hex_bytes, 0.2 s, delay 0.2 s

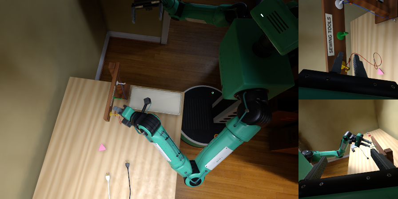R -8 698 619, -2 7 -100, -98 21 4, 110. L -145 885 248, -72 53 44, 46 84 -28, 26. Camera 1222, 0 95 32, 100 0 0

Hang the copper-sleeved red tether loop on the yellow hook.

80080080080080080000081780179D800800800C30
